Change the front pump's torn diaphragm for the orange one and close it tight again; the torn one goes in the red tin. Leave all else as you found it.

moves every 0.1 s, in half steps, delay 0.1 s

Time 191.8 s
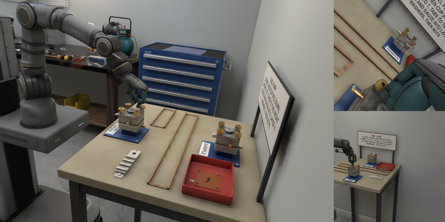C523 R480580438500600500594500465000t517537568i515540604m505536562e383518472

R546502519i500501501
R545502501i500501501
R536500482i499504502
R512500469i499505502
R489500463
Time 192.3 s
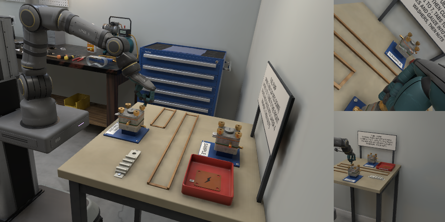C523 R487580441500600500594500465000t517537567i515538604m505536562e387518469

R468500470i499504501
R454500478
R452500496
R463500516i500497499
R487500529i500496499
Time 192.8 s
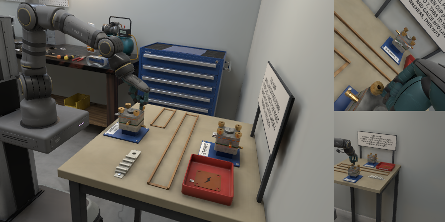C523 R481580437500600500593500465000t517537568i514543606m505536562e385518470

R512500536
R533502526i500501500
R546502517i500501500
R544502500
R536500482i499506502
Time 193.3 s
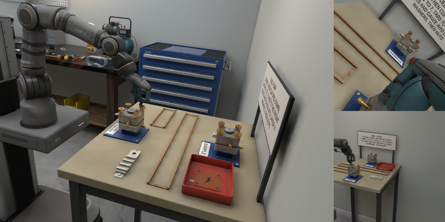C523 R484580443500600500594500465000t517537567i515536603m505536562e385518471

R512500469i499506502
R489500463
R468500467i499504501
R454500478i499502501
R453502498
